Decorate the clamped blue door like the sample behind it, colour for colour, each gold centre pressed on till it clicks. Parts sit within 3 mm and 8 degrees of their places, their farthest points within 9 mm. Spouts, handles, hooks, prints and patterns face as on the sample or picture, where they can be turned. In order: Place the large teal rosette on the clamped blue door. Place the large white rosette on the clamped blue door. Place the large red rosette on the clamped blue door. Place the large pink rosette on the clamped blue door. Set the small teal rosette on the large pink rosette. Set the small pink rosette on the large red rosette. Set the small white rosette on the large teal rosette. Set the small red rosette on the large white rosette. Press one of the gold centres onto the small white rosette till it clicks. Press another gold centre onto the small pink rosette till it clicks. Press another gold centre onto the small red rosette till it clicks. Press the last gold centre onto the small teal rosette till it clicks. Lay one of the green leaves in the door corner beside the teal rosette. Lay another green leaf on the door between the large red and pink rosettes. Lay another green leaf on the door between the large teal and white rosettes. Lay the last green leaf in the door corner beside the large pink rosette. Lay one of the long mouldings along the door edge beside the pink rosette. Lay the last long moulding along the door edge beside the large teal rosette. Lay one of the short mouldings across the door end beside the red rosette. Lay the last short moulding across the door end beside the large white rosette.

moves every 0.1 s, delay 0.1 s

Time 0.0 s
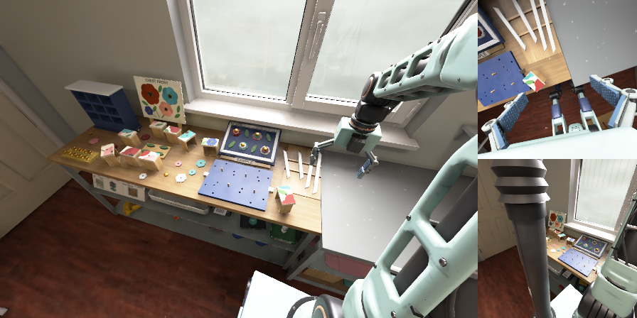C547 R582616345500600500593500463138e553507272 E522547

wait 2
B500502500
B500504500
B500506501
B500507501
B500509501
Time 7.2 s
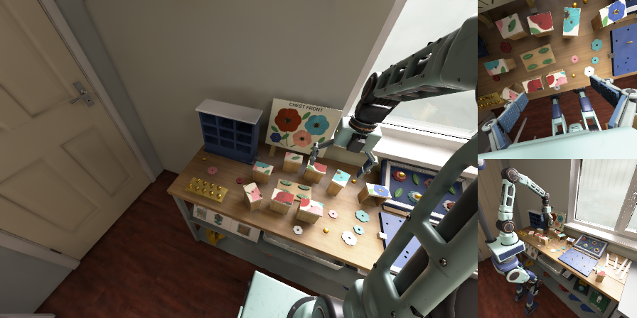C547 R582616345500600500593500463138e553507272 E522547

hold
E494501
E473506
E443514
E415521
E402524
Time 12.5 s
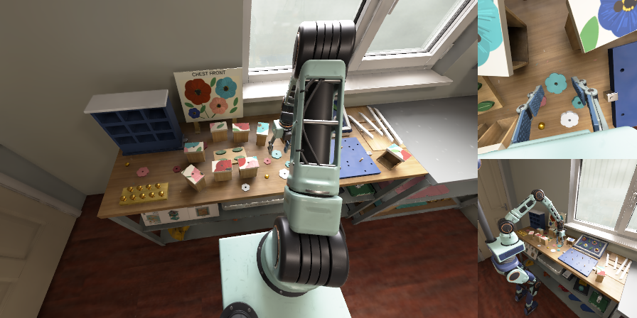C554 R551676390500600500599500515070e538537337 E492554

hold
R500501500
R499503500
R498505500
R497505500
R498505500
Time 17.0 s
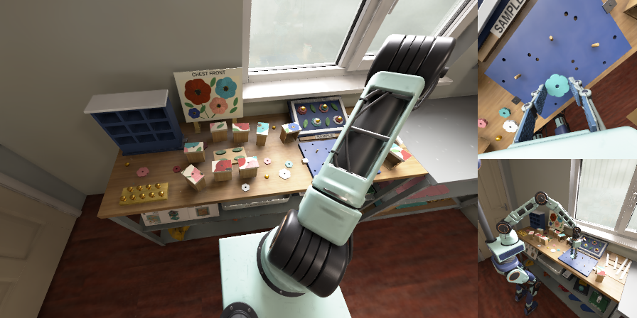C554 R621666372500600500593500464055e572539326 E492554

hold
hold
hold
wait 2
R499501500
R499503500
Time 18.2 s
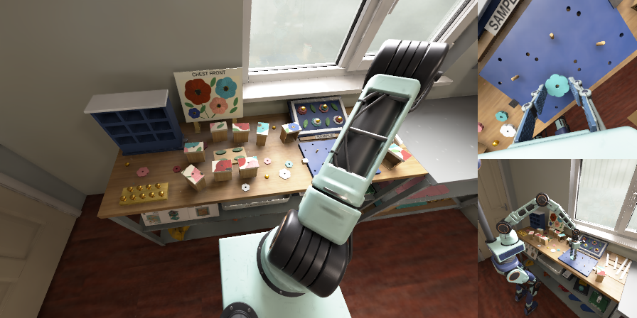C554 R621670372500600500593500464055e573541327 E492554

R500506500
R500506500
R500505500
R500505500
R500506500
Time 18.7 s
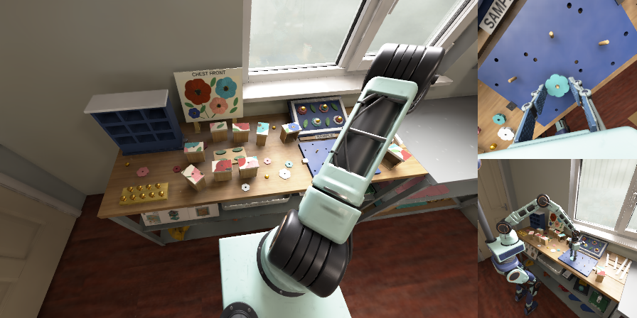C554 R620673372500600500593500464055e573543328 E492554

R500506500
R500505500
R500505499
R500506499
R499506500
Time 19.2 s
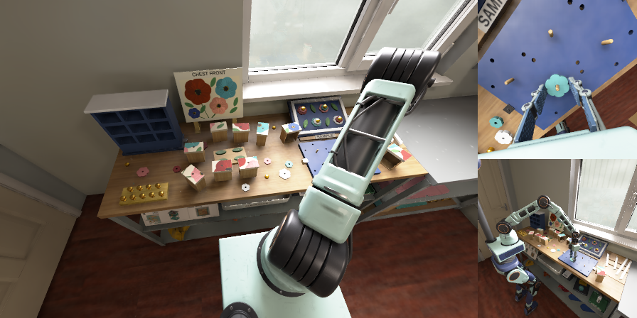C554 R621676372500600500593500464055e574545329 E492554

R500500500
hold
hold
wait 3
R500500500500500500510
R500500500500500501508
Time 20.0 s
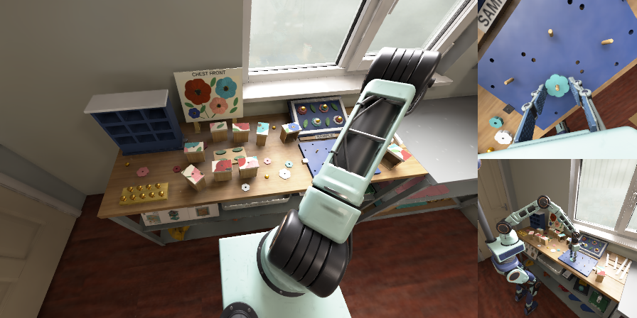C554 R620676372500600500593500464055e574545329 E492554

hold
hold
hold
R499494500
R499483500
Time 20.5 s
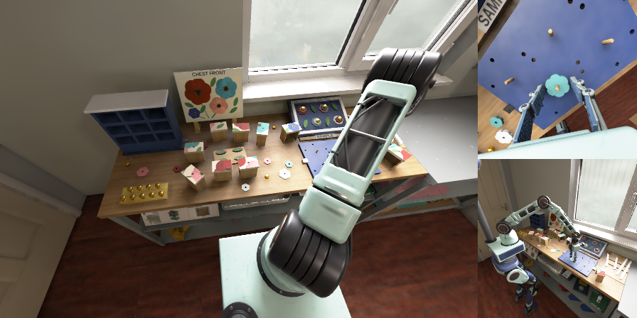C554 R620676372499600500593501464063e574544328 E492554

R488476498
R472476495500501500503
R458483493
R452493491500500500504
R449499490
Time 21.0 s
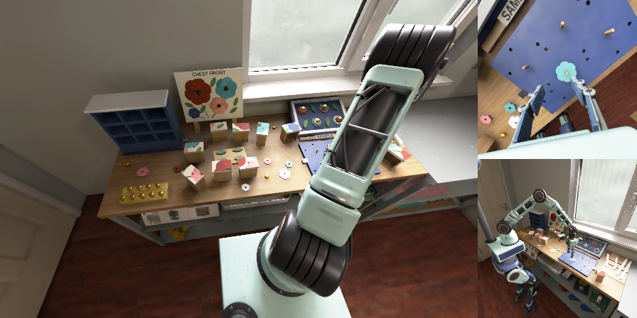C554 R607665369500600500593500463067e563531324 E492554

R448500490
R447500490
R448500490
R448500490
R448501490499500501503
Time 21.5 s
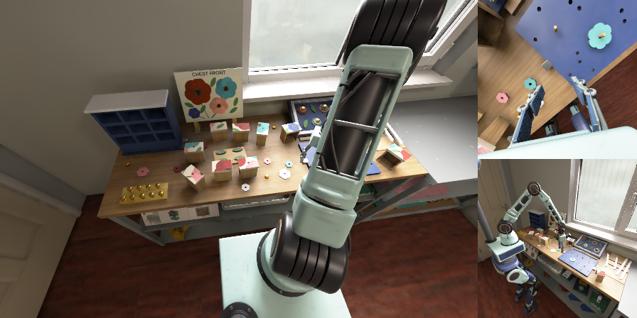C554 R575665363500600501593500463067e548522321 E492554

R451508491
R457518493
R471522495500500500500
R487521498
R497516499
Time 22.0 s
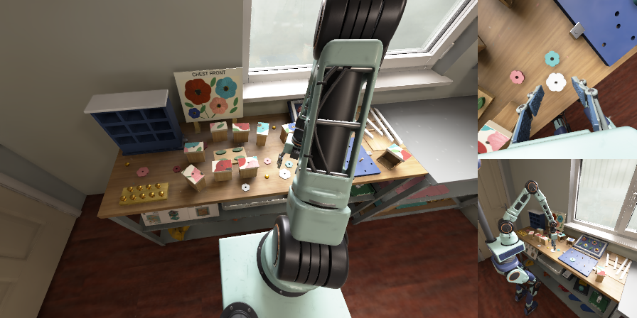C554 R557673359500600500593500463070e540524325 E492554

R501508500
R501502500
R500501500
hold
hold
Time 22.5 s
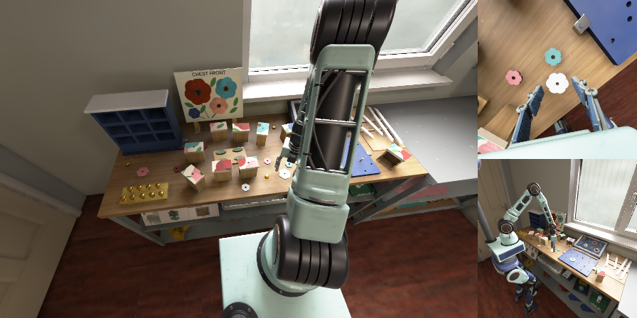C554 R556676359500600500593500463070e541526327 E492554

hold
R500504500
R500508500500501500500
R500509500
R500508500
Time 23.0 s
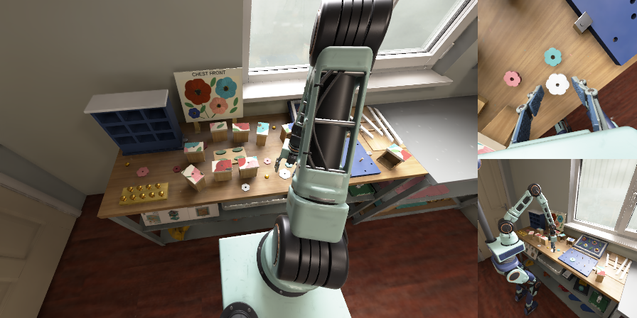C554 R556679360500600500593500462070e541528328 E492554

R500505500
R500502500
hold
R500500500500500500478
hold
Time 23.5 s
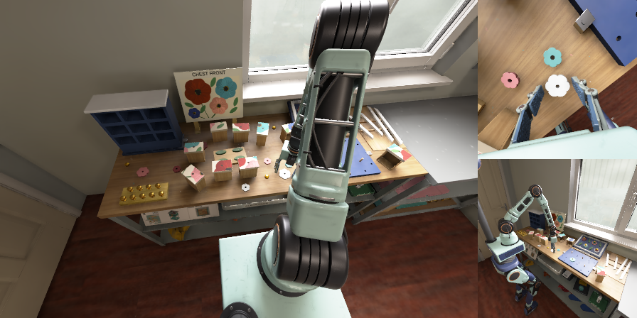C554 R556680360500600500593500462067e542529329 E492554

hold
hold
hold
hold
R501490500500500500493
R505479501
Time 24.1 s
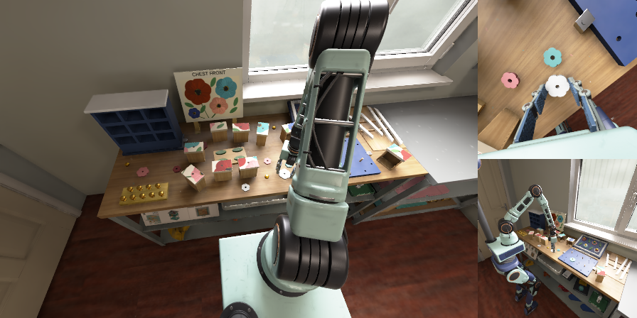C554 R557677360500600500593500463053e541528328 E492554

R519474503500501500500
R534475506500502500504
R545481508499503501500
R549487508499504500500
R551491509500504500500
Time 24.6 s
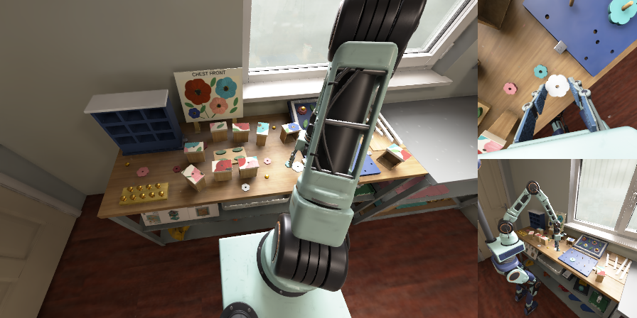C554 R575667363499600499591500458053e549524323 E492554

R551493509501504500500
R551493509500504499500
R551492509500503499500
R551492509500503499500
R551493508501504500500
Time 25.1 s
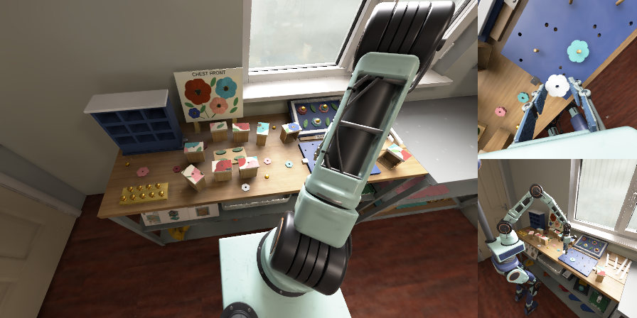C554 R604663368499600499588500452053e562530324 E492554

R550492509501504500500
R550492509500504499500
R550492509500503499500
R551493509501503499500
R551494509501504499500
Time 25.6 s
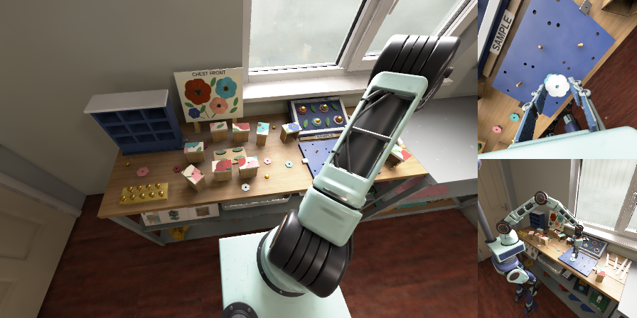C554 R631658373499600499584500446053e576541325 E492554

R550496509500504499500
R545507509500503500500
R538518507501503500500
R522522504
R507519502
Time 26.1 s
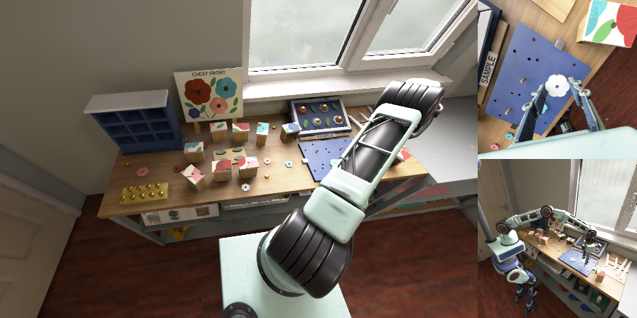C554 R652664376498600499581501441053e589562326 E492554

R500512502
R500505501
R500501501
hold
hold
hold
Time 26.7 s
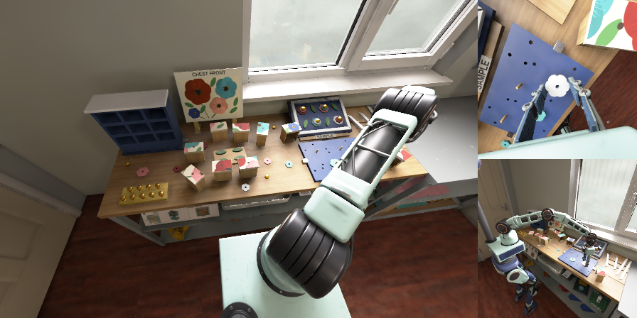C554 R653667377499600500581501442053e590564327 E492554

hold
R500501500
R500503500500500499500
R500505499
R500506500
R500506500
R500506500
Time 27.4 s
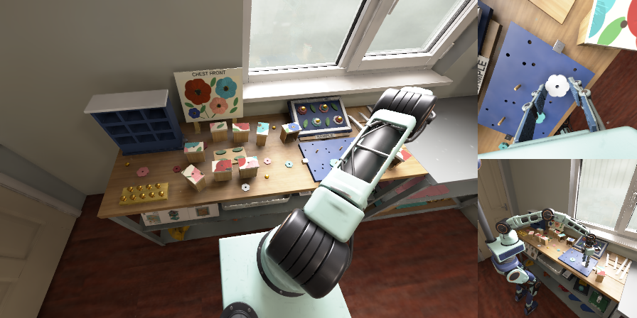C554 R653669377500600500581500442053e589565327 E492554

R500506500
R500506500
R500505500
R499505500
R499506500
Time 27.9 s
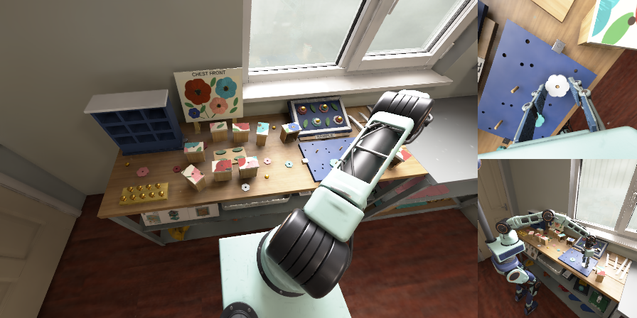C554 R653673377500600500581500442053e590566327 E492554

R499506500
R499506500
R499506500
R499506500
R499505500
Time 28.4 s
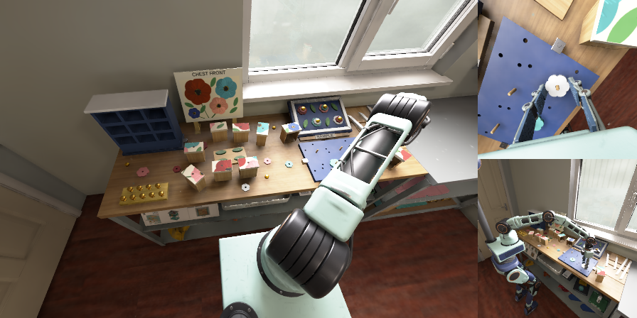C554 R653676377500600500581500442053e590568328 E492554

hold
hold
R500501500
R500500500500500500510
R500500500500500500508
hold
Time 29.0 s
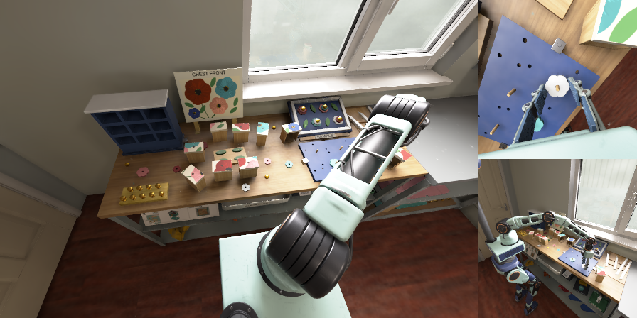C554 R653676377500600500581500442061e590569327 E492554

hold
R500498500
R500489500
R497478500
R486469502
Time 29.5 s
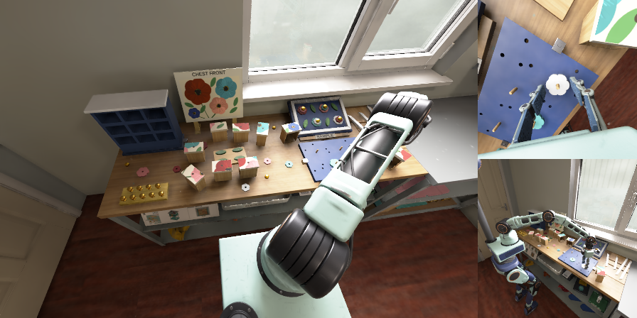C554 R652671377500600500581500442061e589565327 E492554

R474466504500499500500
R462471506e471461505
R453480506499498501500
R449488507
R449493507499498500503
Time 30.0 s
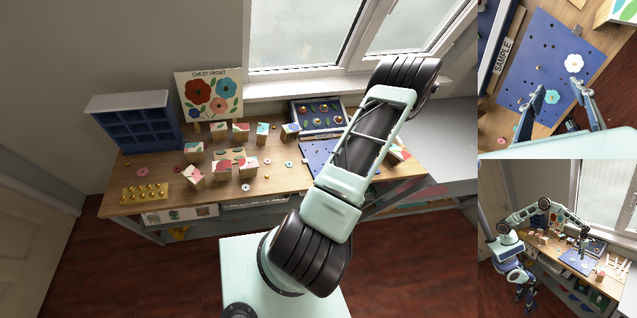C554 R631658380500600500582500443061e574545328 E492554

R448495507
R447496508500498501500
R449497508500498501500
R448497508500498501500
R447496507499498500500
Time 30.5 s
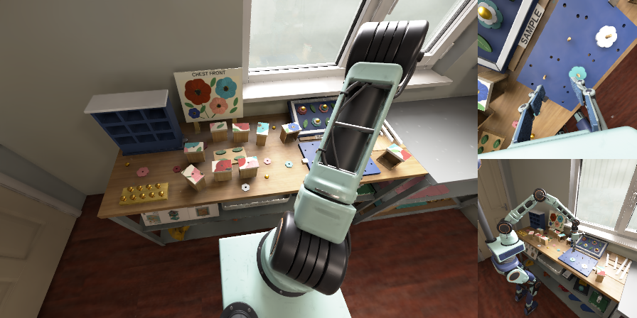C554 R602656384500600500584500446064e558533329 E492554

R448496507499498500500
R448496508500498501500
R449496507500498501500
R448497507
R447497508500498500500
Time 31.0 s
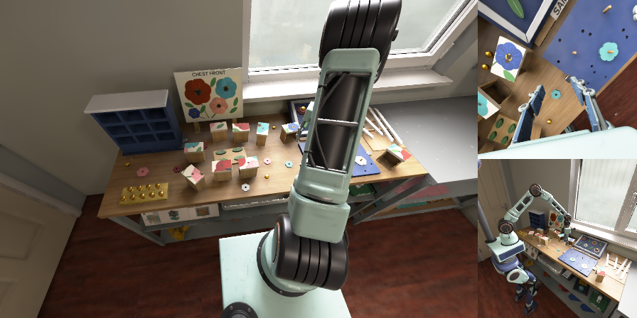C554 R574653388500600500586500449064e542527328 E492554

R448497507
R448496507500498501500
R448496508500498501500
R448496507499498500500
R448496507500498500500
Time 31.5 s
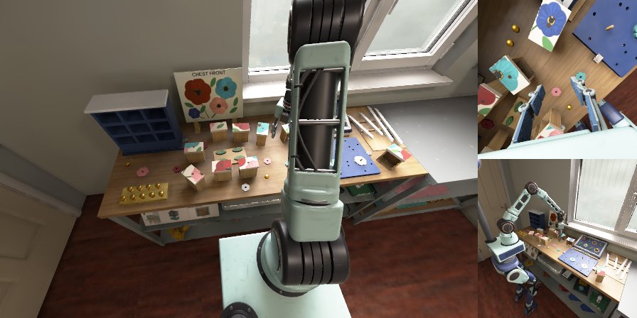C554 R542651392501600500588499453064e528525327 E492554

R448496508500498501503
R448497508500498501500
R449497507500498500500
R448497507500498500500
R448496507
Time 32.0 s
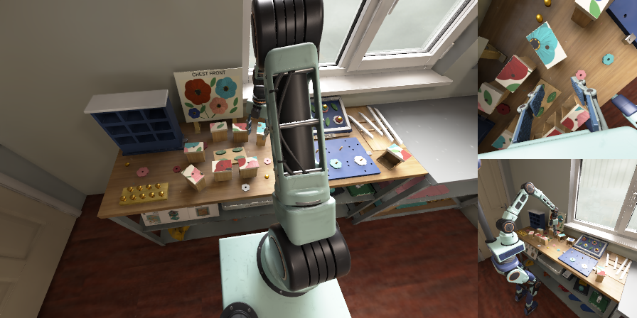C554 R516649396501600500590499456067e515526326 E492554

R448497507500498501500
R448497507
R448499508500498500500
R448501507500498500500
R448503507500498501500
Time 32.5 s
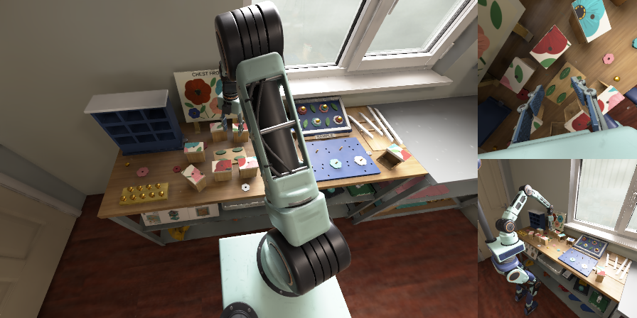C554 R487649399501600499591499459067e502532327 E492554

R449505507501498501500
R449510507
R450516507500498500503
R455524507
R461531506501499501500
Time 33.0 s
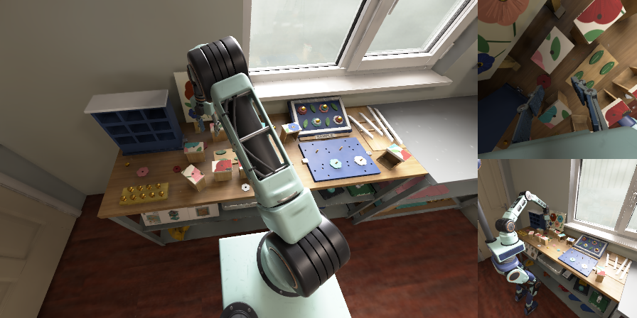C554 R460656403501600499592499462070e489547331 E492554

R471538504501499501500
R481542503
R492535502
R498525501
R500512500
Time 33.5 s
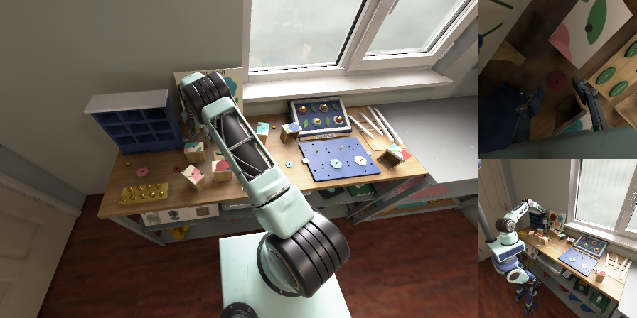C554 R451675404501600500593499463070e483562335 E492554

R500505500
hold
hold
hold
R500505501
R500509501
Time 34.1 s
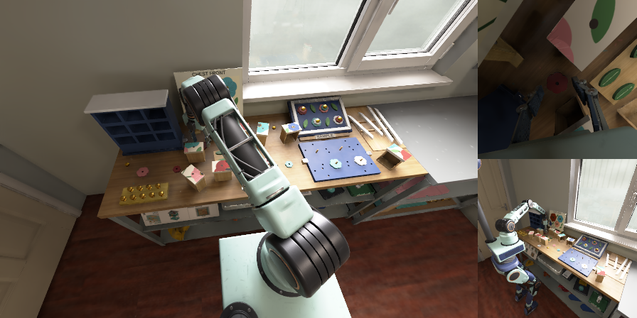C554 R451676405500600500593500463070e483564335 E492554

R500510500
R500508500
R500506500
hold
R500501500500499500500
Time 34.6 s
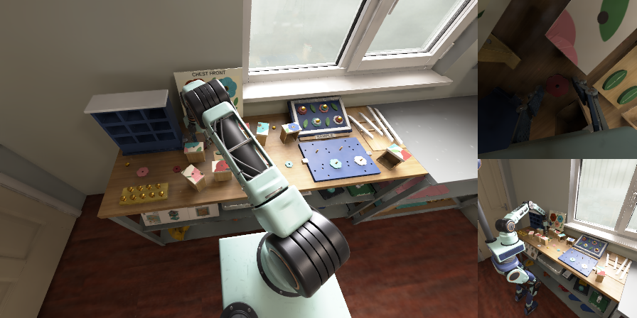C554 R451680405500600500593500463070e483566336 E492554

R500500500500499500478
hold
hold
hold
hold
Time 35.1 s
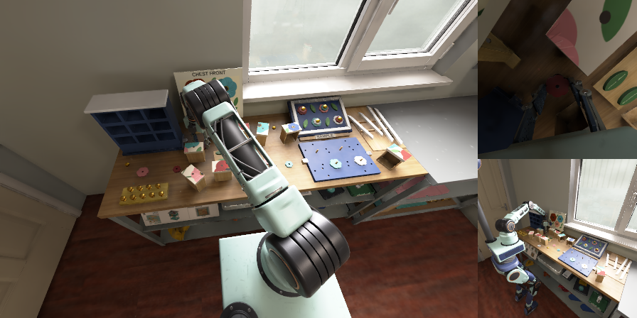C554 R451680405500600500593500463054e483566336 E492554

hold
R500500500500500500492
hold
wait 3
R500489500
R500476500
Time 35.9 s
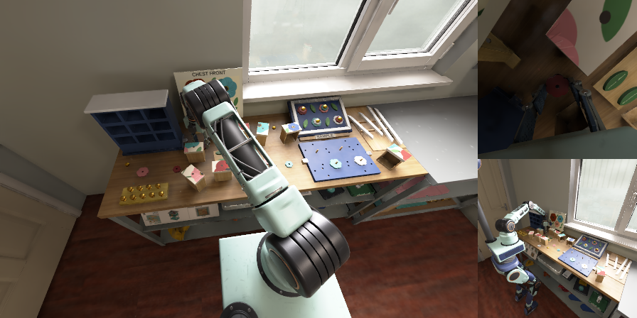C554 R451679404500600500593500463054e483565335 E492554

R500461500
R501452500
R506449499
R514453498
R531469497499498500500
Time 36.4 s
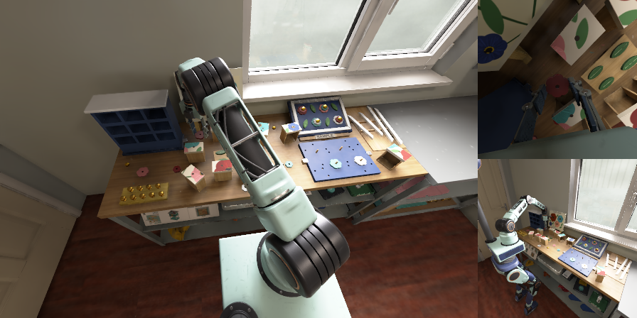C554 R453654404500600500593500463054e487549331 E492554

R546485496499497500500
R553496495499496500500e521476495
R554498495500496499500e521479496
R553499495500497499500
R554500495500497500500
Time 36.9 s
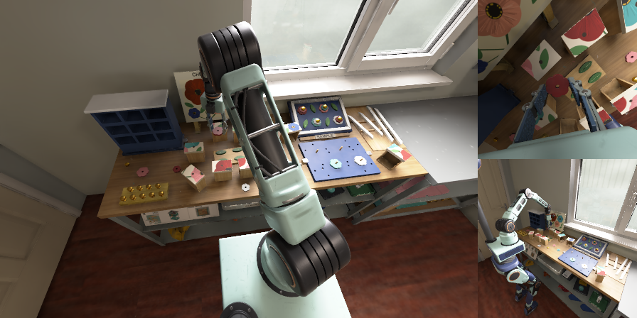C554 R481650402500600500595500470054e499535328 E492554

R554500495499497500500
R553499495499497499500
R553500495500496499500
R554500495500496499500
R554499494500497499500
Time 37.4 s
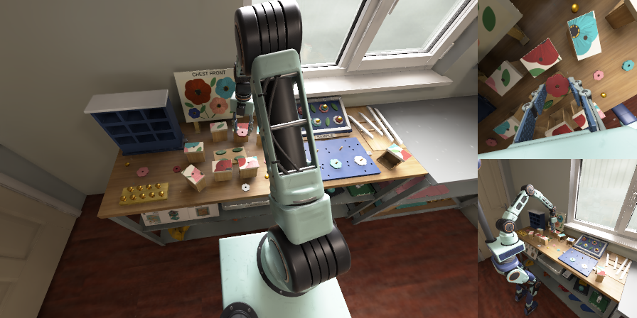C554 R511650399500600500597500476054e514528328 E492554

R553499495500497500500
R554500495500496500500
R554500495500497500500
R553499495499497499500
R553499495499497499500
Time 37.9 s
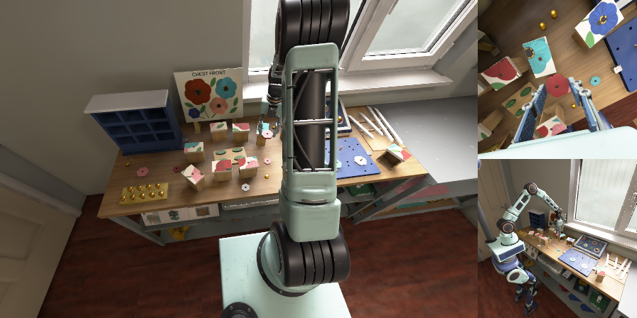C554 R541649396500600500598500483054e529526328 E492554

R553500495500497500500
R554500495500496500500
R555499495500496499500
R554500495500497499500
R553500495500497500500
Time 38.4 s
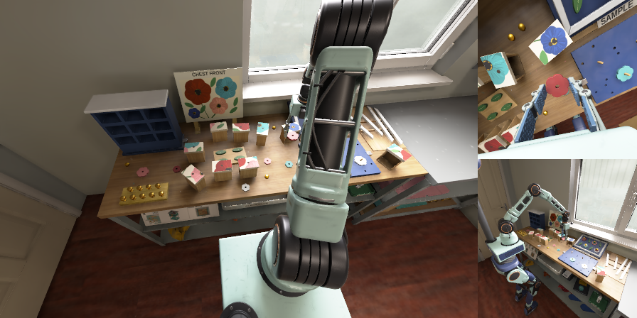C554 R570649394500600499599500489054e544528328 E492554

R553503495500497500500
R553508495501497499500
R550514495501496499500
R541525496
R529535497500498499500
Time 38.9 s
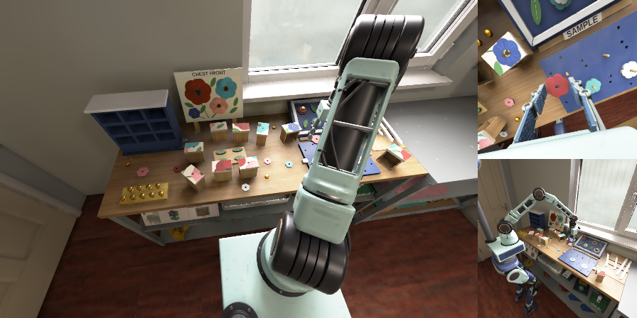C554 R599658391500600500600500496054e560536330 E492554

R515532499500499499500
R505523500
R500513500
R499506500
hold
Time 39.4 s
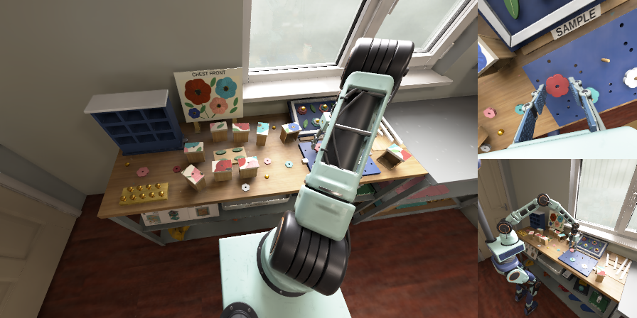C554 R602667391500600500600500496054e564543333 E492554

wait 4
R500501500
R500503500
R500505500
R500505500
R500505500
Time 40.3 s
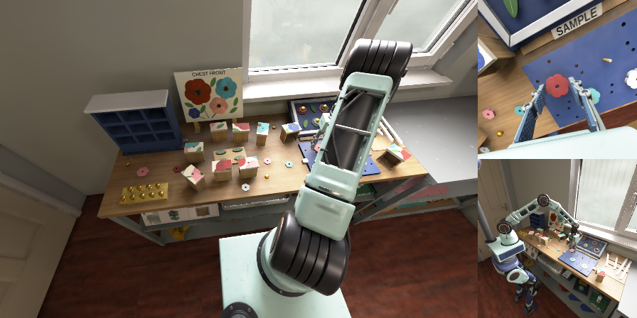C554 R602669391500600500600500496054e564544334 E492554

R500506500
R500506500
R500506500
R500505500
R500505500
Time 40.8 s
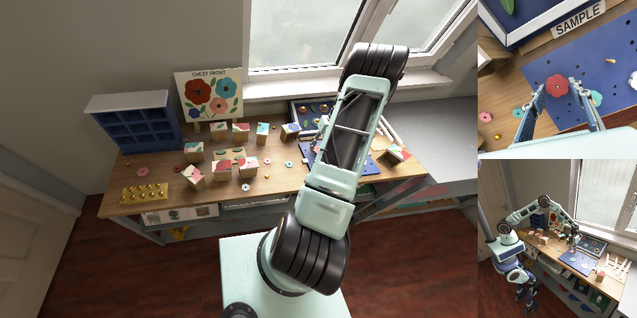C554 R602672391500600500600500496054e564545335 E492554

R500506500
R500506500
R500506500
R500506500
R500506500
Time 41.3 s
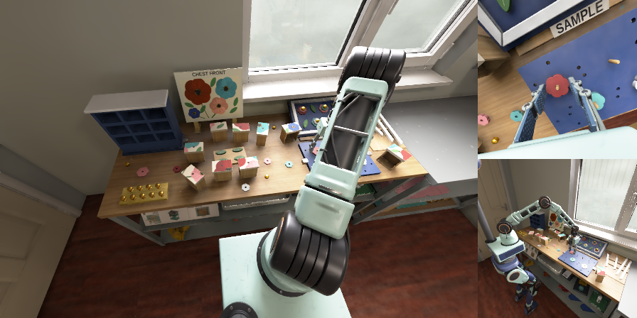C554 R602675391500600500600500496054e565548335 E492554

R500504500
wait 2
R500501500
R500500500500499500510
R500500500500499500508
hold
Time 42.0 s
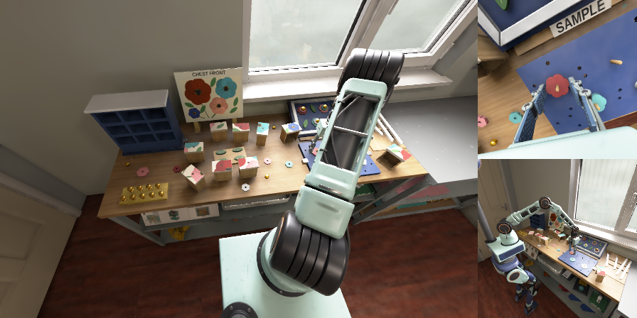C554 R602676391500600500600500497056e565548335 E492554

hold
R500498500
R499489500
R497478499
R486469498
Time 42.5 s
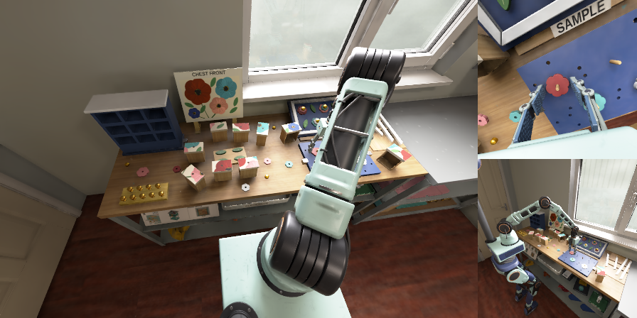C554 R601673391500600500600500497062e564544334 E492554

R472465496501498501500
R459471495501497501500
R453481494501497500500
R449489494501497500500
R447493493501496500500
